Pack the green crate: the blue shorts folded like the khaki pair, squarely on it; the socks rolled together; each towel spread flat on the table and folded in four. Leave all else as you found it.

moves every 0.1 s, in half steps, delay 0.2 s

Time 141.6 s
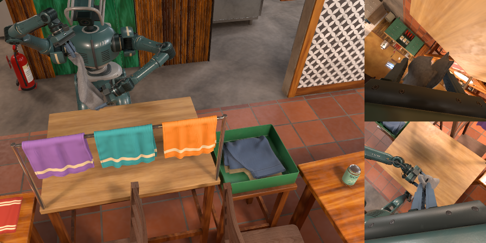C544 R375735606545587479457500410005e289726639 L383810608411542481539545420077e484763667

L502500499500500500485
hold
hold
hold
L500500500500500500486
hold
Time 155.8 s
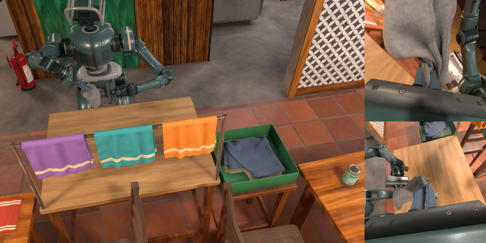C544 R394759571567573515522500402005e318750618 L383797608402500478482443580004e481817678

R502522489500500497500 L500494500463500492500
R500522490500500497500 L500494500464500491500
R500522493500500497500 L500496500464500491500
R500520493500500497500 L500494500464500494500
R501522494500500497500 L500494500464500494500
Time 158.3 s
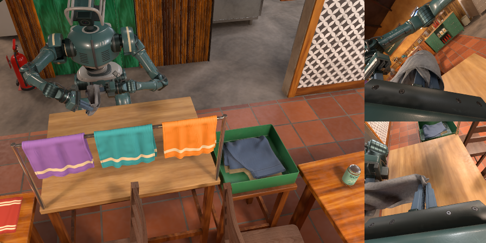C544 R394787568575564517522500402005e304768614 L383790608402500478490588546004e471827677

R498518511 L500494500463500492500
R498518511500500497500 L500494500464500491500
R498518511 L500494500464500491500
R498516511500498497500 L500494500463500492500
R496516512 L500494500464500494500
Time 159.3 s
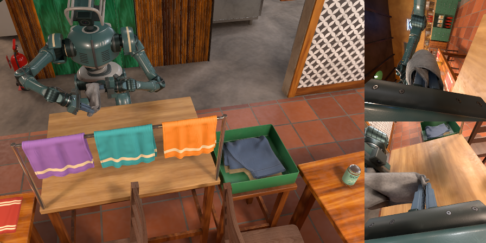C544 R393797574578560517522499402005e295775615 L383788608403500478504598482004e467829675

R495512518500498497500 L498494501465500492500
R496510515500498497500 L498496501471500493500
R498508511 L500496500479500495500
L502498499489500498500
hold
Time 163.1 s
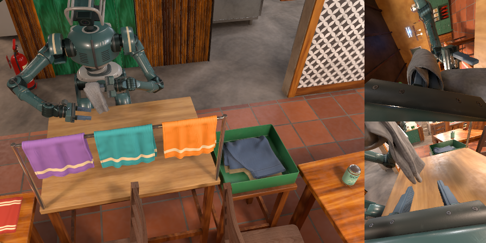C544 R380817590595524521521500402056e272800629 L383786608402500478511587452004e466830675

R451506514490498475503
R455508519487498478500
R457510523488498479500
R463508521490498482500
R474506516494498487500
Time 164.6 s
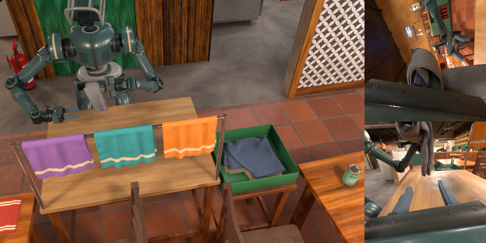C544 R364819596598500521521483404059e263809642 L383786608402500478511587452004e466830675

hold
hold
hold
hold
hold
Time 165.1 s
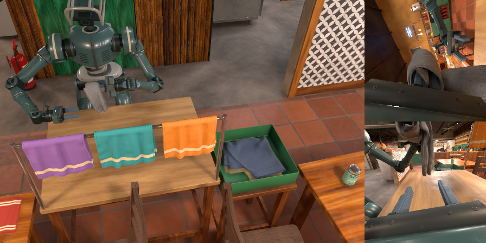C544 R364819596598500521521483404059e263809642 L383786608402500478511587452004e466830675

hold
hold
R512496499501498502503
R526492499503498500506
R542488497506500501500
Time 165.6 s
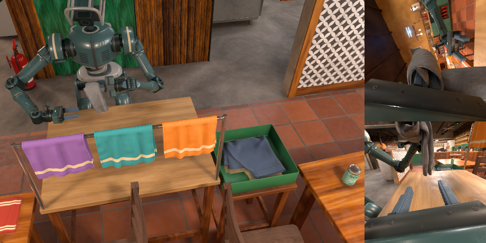C544 R364819596598500521521483404062e263809642 L383786608402500478511587452004e466830675

R554486497507500503503e524498476
R559484498507500503500e528498473
R559486500506500501500e531500474
R558490506506500501500
R557492509506500501500
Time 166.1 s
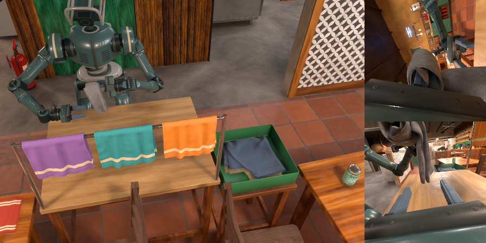C544 R378815596598500522522489403068e270810636 L383786608402500478511587452004e466830675

R558494510
R558496513
R558498513
R557498512500500500497
R547500508
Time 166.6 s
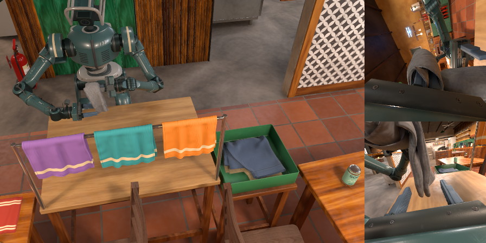C544 R393814599597500522522491403068e279812631 L383786608402500478511587452004e466830675

R535500508
R518500505
hold
hold
hold
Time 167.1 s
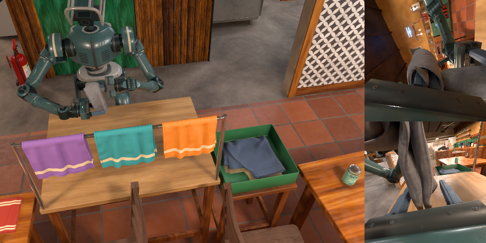C544 R401814601597500522522491403065e284813629 L383786608402500478511587452004e466830675

hold
hold
R500500500500500500485
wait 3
R500500500500500500485
hold
hold
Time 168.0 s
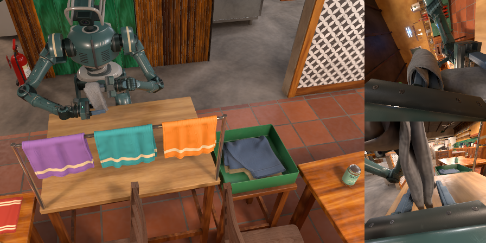C544 R401814601597500522522491403041e284813629 L383786608402500478511587452004e466830675

hold
R500498500500500500485
hold
hold
hold
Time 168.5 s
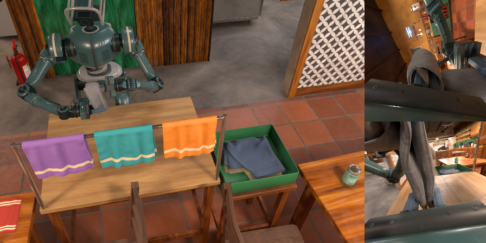C544 R401814601597500522522491403020e284813629 L383786608402500478511587452004e466830675

R500500500500500500489
hold
hold
hold
R500500500500500500492
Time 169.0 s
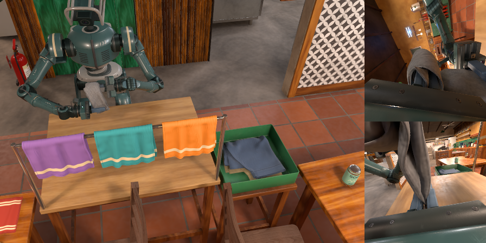C544 R401814601597500522522491403008e284813629 L383786608402500478511587452004e466830675

hold
hold
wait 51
R495500511508500501500
R492500523517500503500 L500500500503500500500
R487500538525502504500 L498500501506500501500
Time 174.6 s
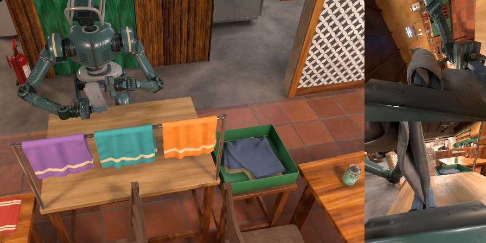C544 R400814601597500522522493403004e283812629 L383786608402500478510587452004e466830675

R486498546531502505500 L500500500507500500500
R484496547535500508500 L500500500507500500500
R485494542536500506500e471480508 L500500500508500501500
R487492538536500506500 L500500500507500503500
R488492535536500506500 L500500500507500503500
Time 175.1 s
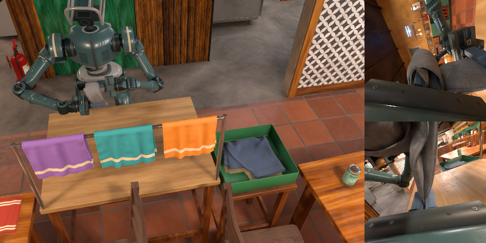C544 R397813612598500521521521404004e275810632 L383786608402500478510590457004e466829675

R489488530536500506500 L500500500508500501500
R489484527537500508500 L500500500508500501500
R490482524536498509500 L500500500508500501500
R490482521535498508500 L500500500508500501500
R492482520536500506500 L500500500509500503500
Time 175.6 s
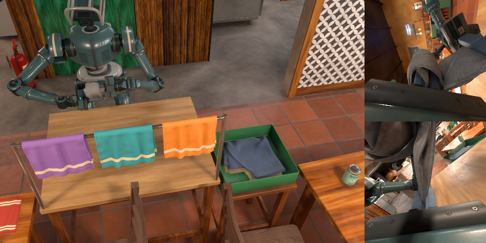C544 R394810620598500521518552417004e269804633 L383786608402500478508593464004e466829675

R492480520536500506500 L500500500509500503500
R492478520536500506500 L500500500511500502500
R493476517535500508500 L500500500511500502500
R493476515535500508500 L500498500511500502500
R492476513536500506500 L500500500509500503500
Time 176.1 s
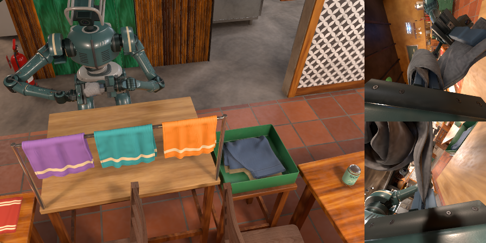C544 R392804625598500521514577437004e266799634 L383786608402500478506596473004e467829675

R491476511536500506500 L500500500509500503500
R492474510536500506500 L500500500511500502500
R493474507535500508500 L500500500511500502500
R495476506535500508500 L502500499511500502500
R496476505536500506500 L502500499511500502500
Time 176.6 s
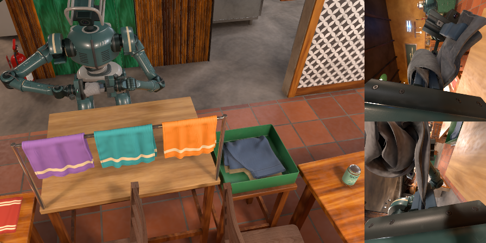C544 R390798627598500521508593465004e263792634 L383786608402500478504598482004e467828675

R500476503537500508500 L500500500511500502500
R499474498537500508500 L500500500514500502500
R499474498535500508500 L500500500514500502500
R499476498535500508500 L500500500514500502500
R500478497536500506500 L500500500514500502500
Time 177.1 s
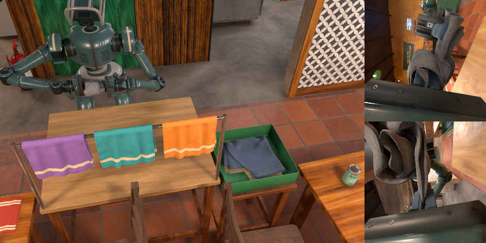C544 R389791628598500521501600497004e262786634 L383786608402500478502600493004e468828675

R500478497536500506500e502472496 L500500500515500504500
R502478496536500506500 L500500500515500504500
R501478494535500508500 L500500500515500504500
R501480492535500508500 L500500500515500504500
R500480490536500506500 L500500500517500503500
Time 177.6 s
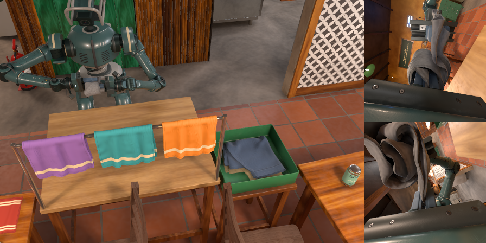C544 R389785627598500522494596529004e263779633 L383786608402500478499600506004e469827675

R503482491535500508500 L500500500514500502500
R501488494521500505500 L500500500508500501500
R502496499508500501500
R500500500
hold
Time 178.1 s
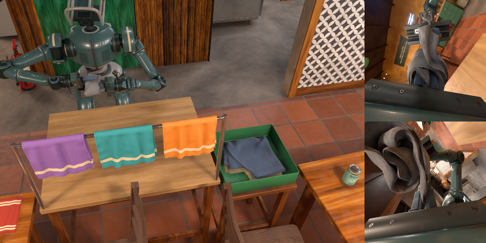C544 R390782625598500521489586549004e264775632 L383786608402500478497599516004e470827675

hold
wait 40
R499498498504500502500 L500500500503500500500
R499494496511500502500
R503490493517500503500 L503500500503502500500
R503492493519500503500 L503500500504502502500
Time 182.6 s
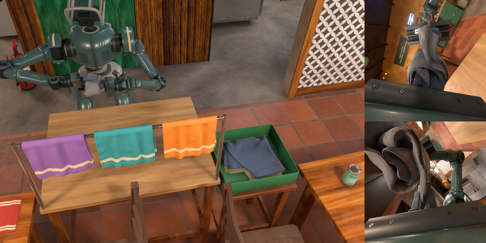C544 R390781625598500522489585552004e264774632 L383786608402500478497599517004e470827675

R501492492521500505500 L502498499504500502500
R501490492521500505500
R503490493521500505500 L500500500503500500500
R501492492521500505500 L500502500506500501500
R501492492521500505500
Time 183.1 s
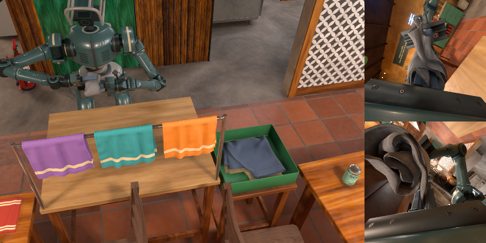C544 R390779623598500522485573566004e265771631 L383786608402500478496598519004e470827675

R501490492522500504500 L500500500506500501500
R501492492522500504500 L502500499506502501500
R500492490522500504500 L502500499506502501500
R502494489522500504500 L500500500506500501500
R503494491523502506500 L500500500506500501500
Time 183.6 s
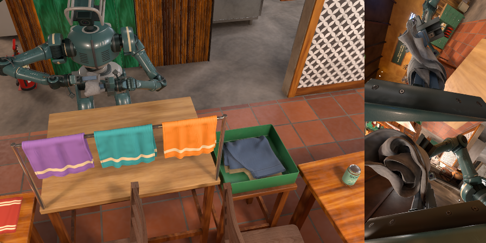C544 R391777621598500522482559579004e266768631 L383786608402500479495597524004e470826675

R503494491523502506500 L500500500508500501500
R502494489523500506500 L500500500508500501500
R502494489523500506500 L500502500508500501500
R502494489523500506500 L500502500507500503500
R502496489525500504500e506482498 L501502502508500501500
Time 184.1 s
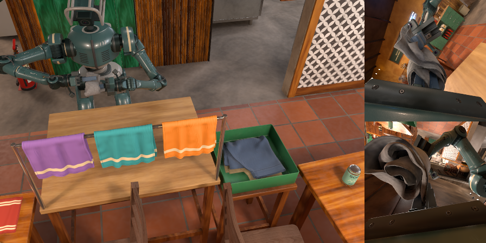C544 R391776618598500521480540590004e267765630 L383786608402500479493595530004e470826675

R502496489525500504500 L501500502508500501500
R502496489523500506500 L500500500508500501500
R502496489523500506500 L500500500508500501500
R501498487525500504500 L500500500508500501500
R502498486525502504500 L500500500509500503500
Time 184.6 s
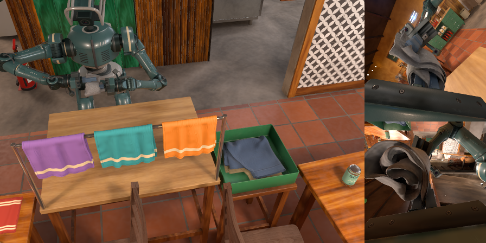C544 R392775615598500522479518596004e269761630 L383786608402500479492592537004e471825675

R504498488523500506500 L500502500511500502500
R502498489523500506500 L501502502511500502500
R502500489525500504500 L501500502511500502500
R502500486525502504500 L498500501511502502500
R502500486526500506500 L498500501511502502500
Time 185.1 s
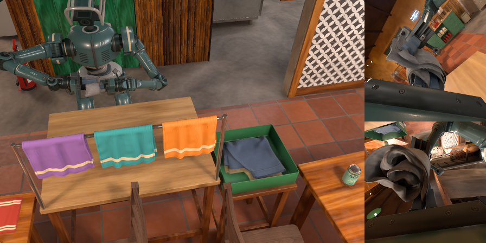C544 R393774612598500522478496598004e271759629 L384786608402500478490588546004e472825675

R501502487526500506500 L498500501511500502500
R502502489525500504500 L500500500511500502500
R504502488525502504500 L500500500511500502500
R502502486526500506500 L501500502511500502500
R502502486526500506500 L500500503512500504500
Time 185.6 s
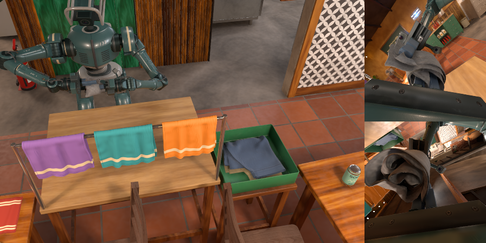C544 R393775609598500521479473594004e273757628 L383786608402500479488583555004e472824675

R504504488526500506500 L500498503512500504500
R502504486526502506500 L500498500512500504500
R501504487525502504500 L500498500512500504500
R501506487525500504500 L500500503512502504500
R502508489526500506500e512490496 L500500503513502501500
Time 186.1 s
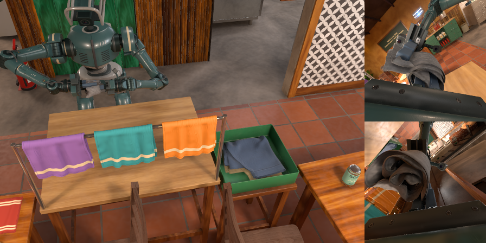C544 R394775606598500521481450585004e276755627 L383786608402500478485576564004e473824675

R504508488526500506500e512488496 L501498502514500502500
R502508489526502506500e512490496 L501498502512500504500
R501510487525502504500 L500498503512500504500
R501510487523500506500 L498498501514502502500
R502510489526500506500 L498498501514502502500
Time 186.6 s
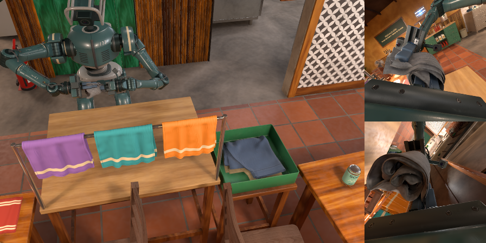C544 R394777604598500521484431571004e278753626 L384786608402500478484567573004e474823675

R500498503494502499500 L500500500496500501500
hold
hold
hold
hold
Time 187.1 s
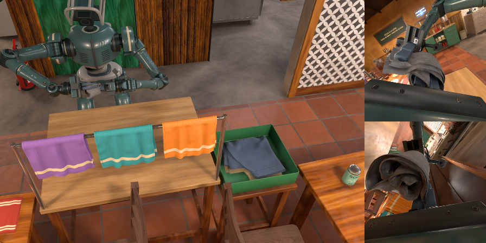C544 R394777603598500521485429569004e278753626 L383787608402500479484566573004e473823675

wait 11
R500502497507500503500 L501498502506500501500
R502502496512500504500 L501498502511500502500
R503504493515500504500 L500498500517500503500
R501506492519500503500 L498500501522500504500
R500508490523500506500 L498500501526500506500
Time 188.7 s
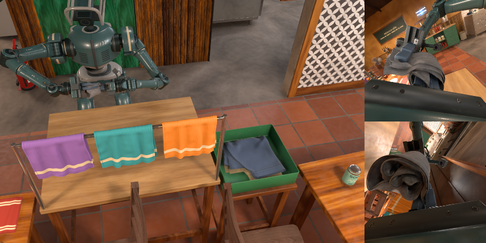C544 R395777603598500521486426565004e279753626 L384786608402500478483562577004e474822675

R501508492523500506500 L500498503526500506500
R501508492521500505500e504508495 L500498503526500506500
R501508492521500505500e501512494 L498498501526500506500
R501510492523502506500e504508495 L498498501526500506500
R501508492523502506500e508498497 L500498500526502506500
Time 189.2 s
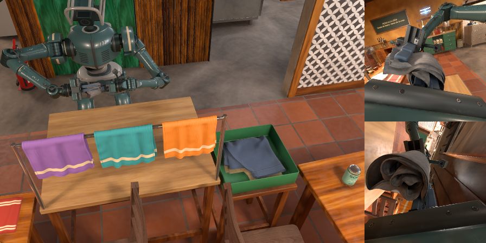C544 R395779601598500522489414550004e280753625 L384786608402500478480542589004e476820675

R503510493523500506500 L500498503526502506500
R501510494522500504500e507504495 L500498503526500506500
R501512494523500506500e499514496 L501498502525500504500
R501512494523500506500 L500498500523500506500
R500514493523502506500 L500498500525500507500
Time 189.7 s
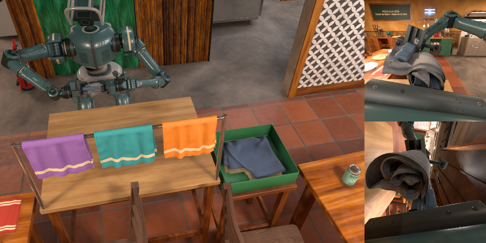C544 R395781600598500522493405531004e282754624 L383786608402500478478519596004e477818675

R501516494523502506500 L500498500526500506500
R501516494523500506500 L498498501526500506500
R501516494523500506500 L500498500526500506500
R502514496526500506500 L501498502525500507500
R500512497523500506510 L501498502523500506500
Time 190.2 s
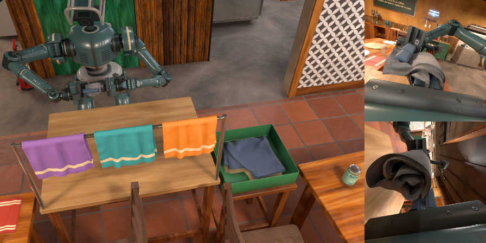C544 R396784598598500521498401510004e283755623 L383786608403500478478495597004e479817675

R500508497521500505503 L500500500521500505500
R500502497515500504516 L500500500517500503500
R500494497509500503500 L500500500511500502500
R499488498503500500514
R492488499
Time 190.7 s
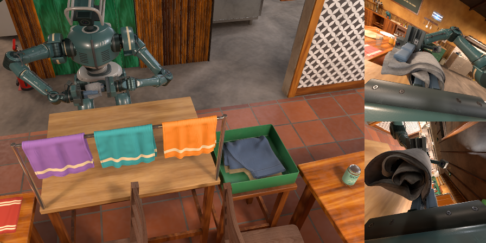C544 R396786597598501521503400492011e285754623 L384786608403500478478476595004e480815675

R482492498
R471496493
R463496492500500500503
R460496491
R458498493
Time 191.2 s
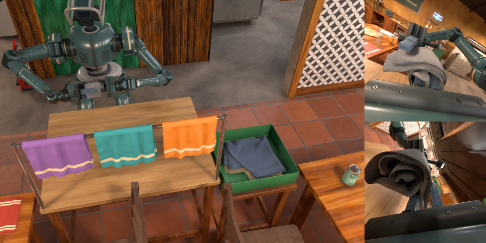C544 R391784596598501521503400491024e281753625 L383786608403500478478475594004e480815675

R462498490
R464496491
R467496494
R467498494500500500503
R468498493
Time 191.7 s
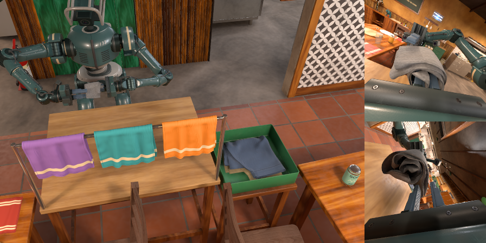C544 R381783594598501521503400491024e275753628 L383786608403500478478475594004e480815675

R467498491500500500503
R474498494
R481498497e486508508
R491498497e491508504
hold
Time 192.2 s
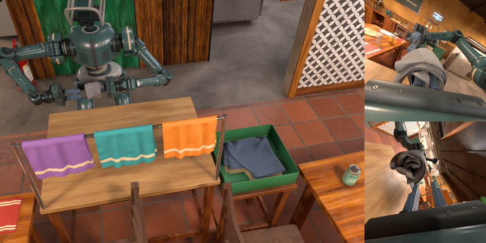C544 R374782592598501521503400491028e271754631 L383786608403500478478475594004e480815675

L500500500
hold
hold
hold
hold
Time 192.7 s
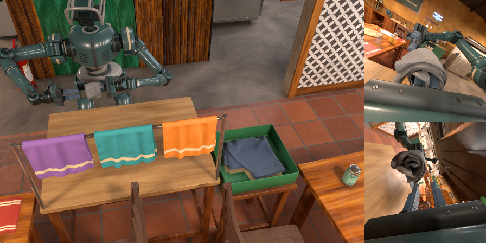C544 R373782592598501521503400491028e271754631 L383786608403500478478475594004e480815675

hold
hold
hold
hold
hold
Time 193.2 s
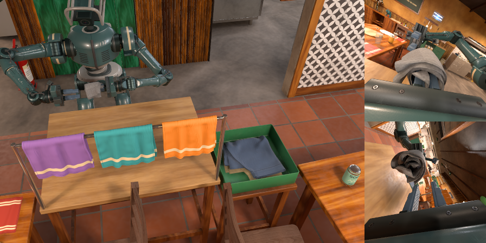C544 R373782592598501521503400491028e271754631 L383786608403500478478475594004e480815675

hold
hold
hold
R494498499495500503503 L500500500501500502500
R490496500487498506508 L500500500504502502500
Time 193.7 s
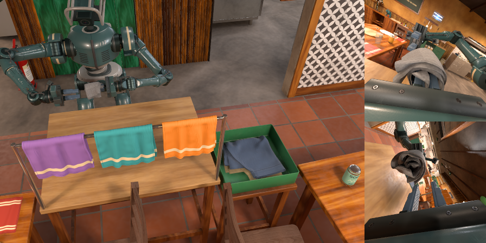C544 R373782592598501521503400491028e271754631 L383786608403500478478475594004e480815675

R484494499477496509500 L498502501506502501500
R482494498472494512505 L498502501508500501500
R481492497469492515500e494484512 L500504500508500501500
R482490498469492515506e492490510 L500502500508500501500
R484490499469494512500e492490510 L500504500508500501500
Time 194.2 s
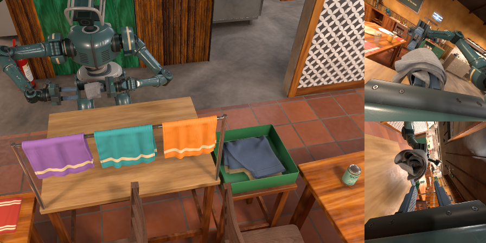C544 R369781592596512524510401509041e270751633 L383786608402500478479470593004e480815675

R487492499469494512505 L500504500508500501500
R490490500468494513500 L501504502509500503500
R491492501469494515506 L500502500509500503500
R492490503469494515500 L500502500508502501500
R494490502469492515504 L500504500508502501500
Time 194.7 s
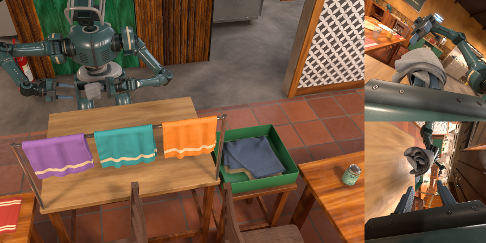C544 R366778591593529523519409537056e268747636 L383787608402500478480463591004e480815676

R496490501470490516500 L500504500508500501500
R497488502473488517505 L500504500508500501500
R500486507475486517500e516478501 L500504500508500501500
R503486508477484519504 L500506500508500501500
R506484508478482520500 L500506500507500503500
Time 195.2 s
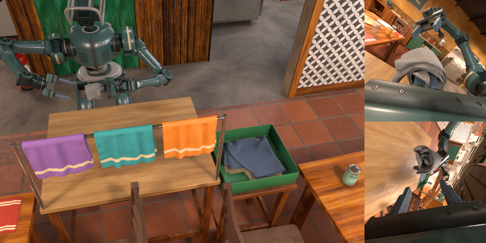C544 R364776592586547521526426562067e271740639 L383788608402500479481456588004e480815675

R509482509478482520505 L500504500507500503500
R510482510478482520500 L502504499507500500500
R511482512477484519504 L500506500507500500500
R511484512477484519500 L500506500507500503500
R512484514478482520505 L500506500507500503500
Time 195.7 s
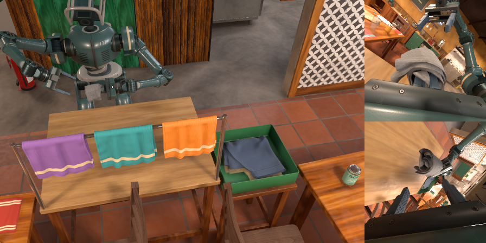C544 R366771594572566521526445579080e278732640 L383790608402500479482451585004e480815676

R514486512478482520500 L500506500508500501500
R514490512478484520504 L500506500507500500500
R512494514477484519500e526478509 L500506500507500500500
R512496514477482519503e524480510 L500506500507500503500
R511500512476484522500e524478510 L500506500507500503500
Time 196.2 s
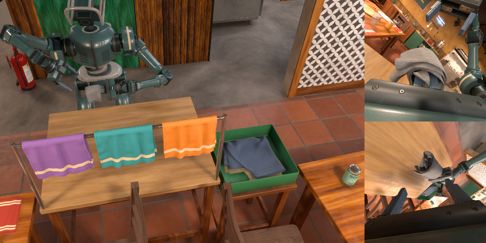C544 R369768598556581515521468592089e285724642 L383791608402500479482445582004e481815676

R511502512476486522500e524478510 L500504500506500501500
R512502514476486522500e524478513 L500506500506500501500
R511502516475484520504 L500506497506500501500
R511502516475486520500e522482514 L500506497506500501500
R511502516478486520500e520486508 L500504497506500501500
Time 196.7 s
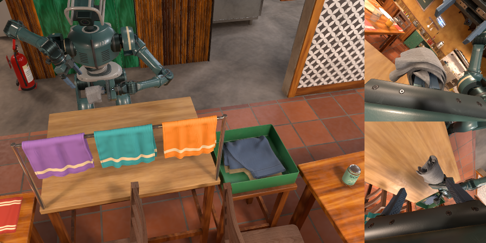C544 R372768601539592503511492599096e292719645 L383793608402500479483441579004e480816677

R514502517478486520500e524484510 L500504497506500501500
R515502519476486522504 L500506497506500501500
R515500521476486522500 L500506497506500501500
R515500521476486522500 L502506496506500501500
R514500520477486519500e528482519 L501506494506500501500
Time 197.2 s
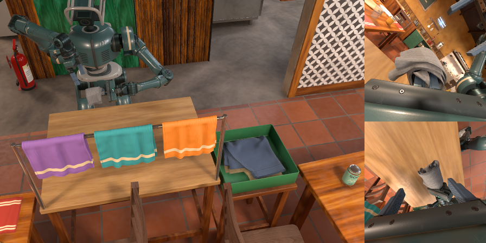C544 R376769606522597486497515599100e298713650 L383794607402500479484437576004e480816676

R517502520477486519504e522490511 L501506494506500501500
R513502518481488515500e520492508 L499504496
R509500513486492512500 L500504497503500500500
R505500507493496507500
hold
